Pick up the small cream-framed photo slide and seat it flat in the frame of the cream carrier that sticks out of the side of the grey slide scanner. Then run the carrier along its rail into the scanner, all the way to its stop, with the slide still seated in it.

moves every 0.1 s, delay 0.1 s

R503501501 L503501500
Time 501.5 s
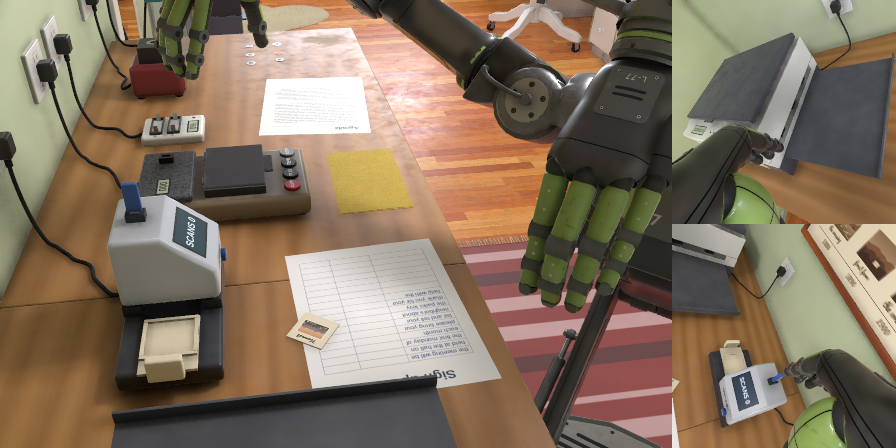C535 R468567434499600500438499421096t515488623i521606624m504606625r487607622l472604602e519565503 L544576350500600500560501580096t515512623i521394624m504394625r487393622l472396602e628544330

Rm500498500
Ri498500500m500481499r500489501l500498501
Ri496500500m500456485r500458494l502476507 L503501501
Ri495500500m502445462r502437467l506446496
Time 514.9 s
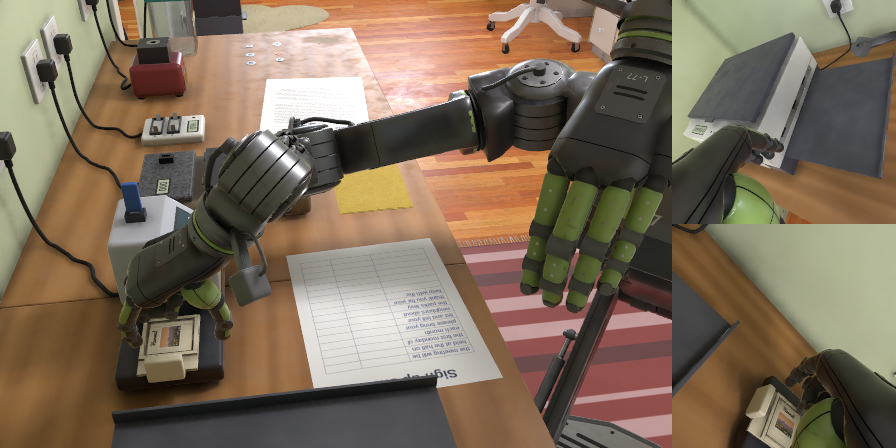C535 R458622374498598517401500487050t517503624i515592625m506544574r490540566l479539560e494605439 L544576350500600500560500580096t515512623i521394624m504394625r487393622l472396602e628544330

R514516490
R509516503
R504510512501501500500
R501504515502503500500
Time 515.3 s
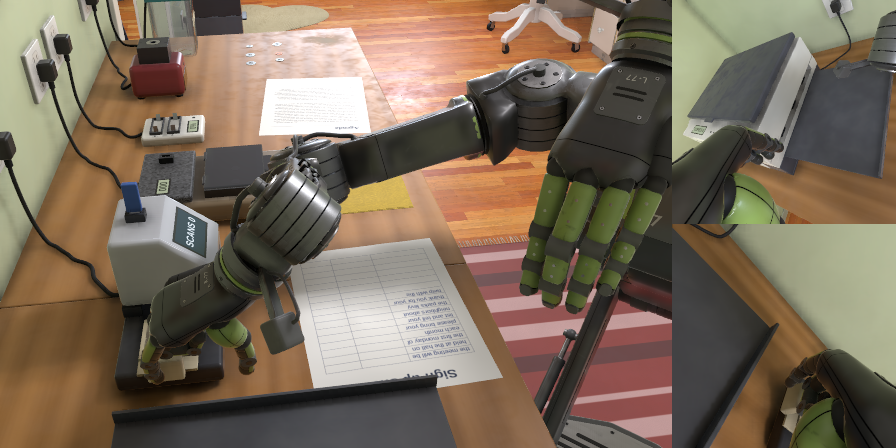C535 R464629369498598517401500487051t515502624i515592625m506544574r490540566l479539560e495608435 L544576350500600500560500580096t515512623i521394624m504394625r487393622l472396602e628544330

R500501516504505500500e497493508
R500500518508507500500e495479507
R499499518510509500500e495467504
R498500521512511500500e496461501
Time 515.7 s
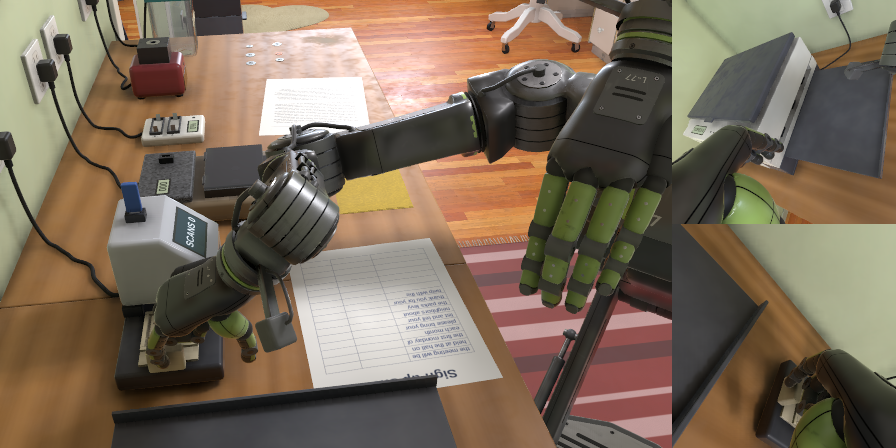C535 R464630375499597524400500493051t515502624i515592625m506544574r490540566l479539560e494605439 L544576350500600500560500580096t515512623i521394624m504394625r487393622l472396602e628544330

R498500522512512500500e498464499 Le485504507
R498500522511511500500e501471498
R499499520509508500500e501480497
R500500518506505500500e500491501
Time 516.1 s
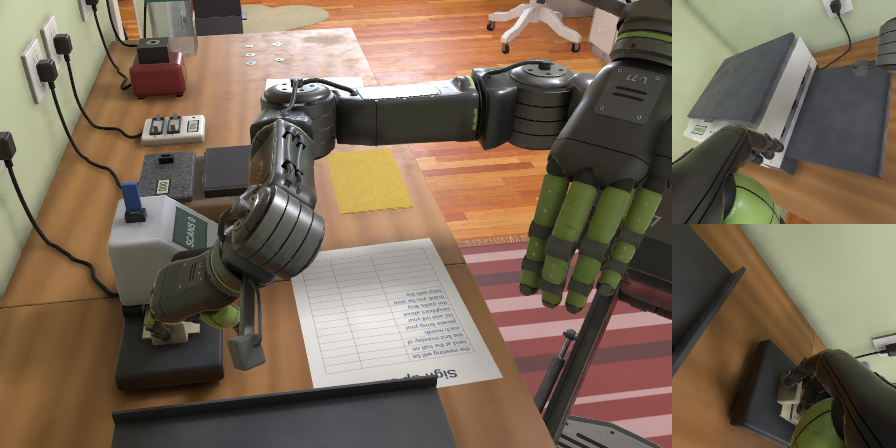C535 R462630384503592539400500509051t515502624i515592625m506544574r490540566l479539560e493589440 L544576350500600500560500580096t515512623i521394624m504394625r487393622l472396602e628544330

R501500516e500494506
R502501514e500497507
R501500510i499500501e500499505
R501499507e499500502
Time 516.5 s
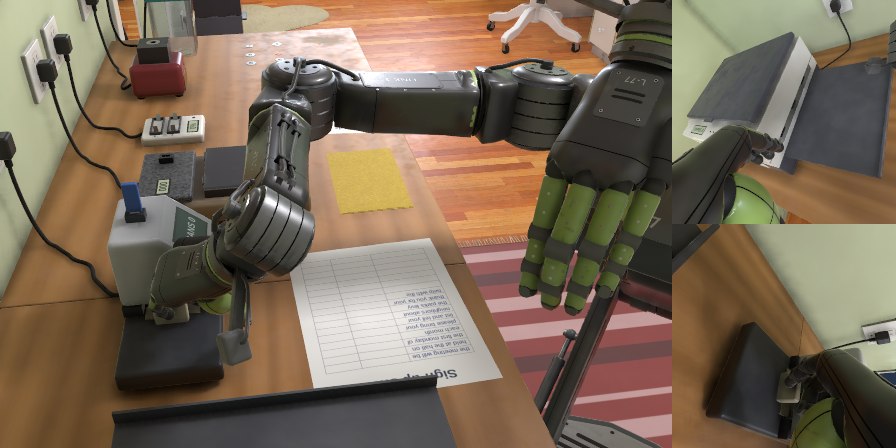C535 R461630391505590544401499513051t515502624i515592625m506544574r490540566l479539560e493585444 L544576350500600500560500580096t515512623i521394624m504394625r487393622l472396602e628544330

R502501505e499502500
R502502504500501499500e500501498
hold
Ri497502499
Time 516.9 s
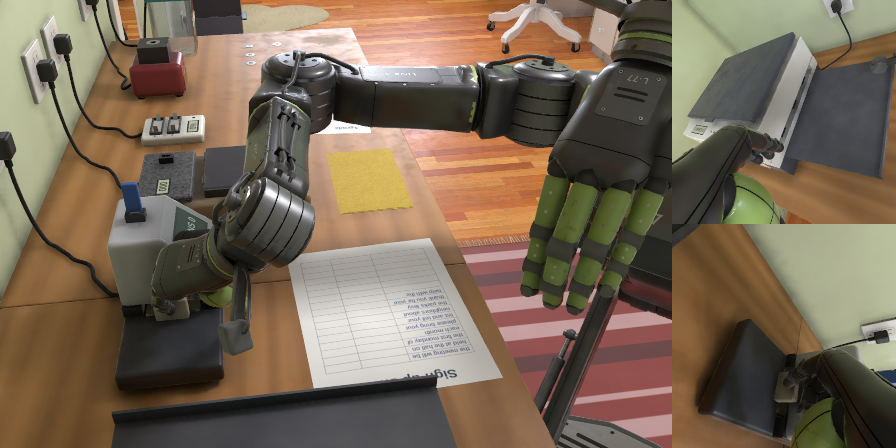C535 R461629392505590543401500513050t515502624i517591626m506544574r490540566l479539560e493583446 L544576350500600500560500580096t515512623i521394624m504394625r487393622l472396602e628543330

R502502503
R501502504 L502501501
R501502508i496502498
R501502509e500499501
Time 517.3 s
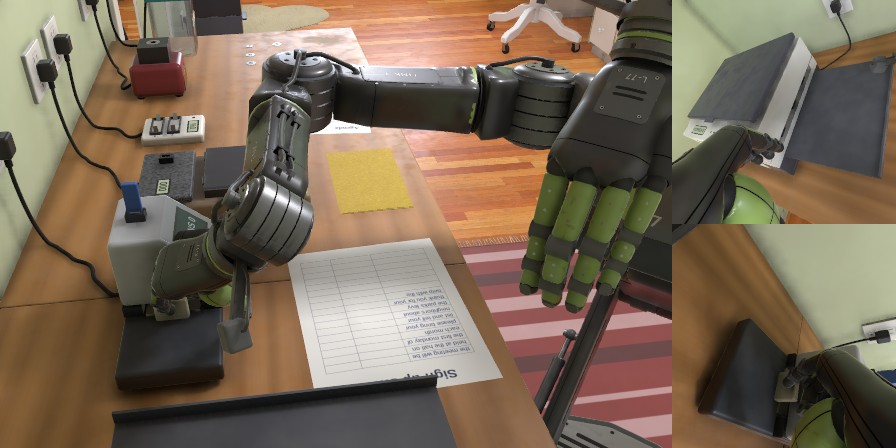C535 R461629393505590543401500512051t515502624i517591626m506544574r490540566l479539560e493583446 L544576350500600500560500580096t515512623i521394624m504394625r487393622l472396602e628544330

Ri495503498e500500497
Ri496503499
R502501501
hold
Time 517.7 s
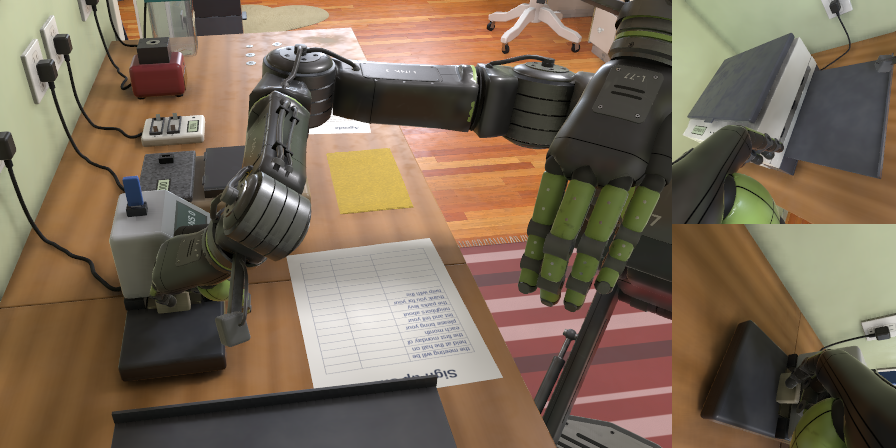C535 R460630395506590543401500513051t515502624i513592624m506544574r490540566l479539560e493583448 L544576351500600500560500580096t515512623i521394624m504394625r487393622l472396602e628544330

Ri499503500
R504498496t500490500i499513499
R505493489t501486499i501516498e502493483
R508485482i502513497e505482478
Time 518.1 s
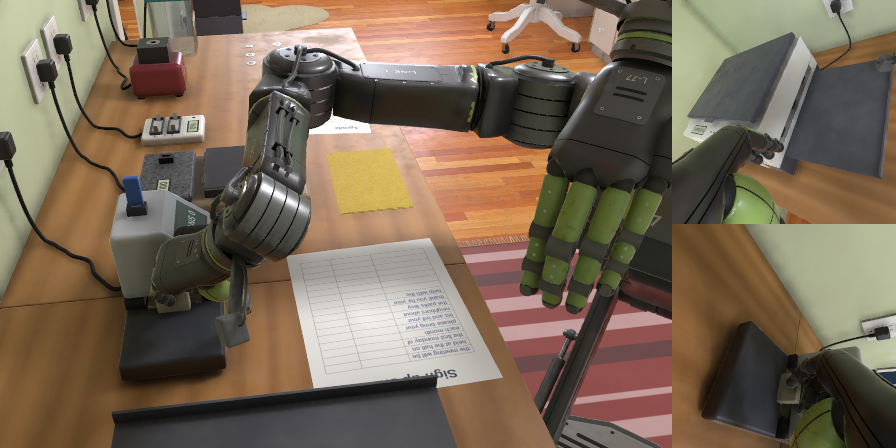C535 R461629395506590543401500514056t515499624i512597625m506544574r490540566l479539560e493583447 L544576350500600500560500580096t515512623i521394624m504394625r487393622l472396602e628544330

R512476479i503503500e507477475
R515470480t500499500i502499501e509475477
R515467484e511472480
R514470488i500498501e511476484
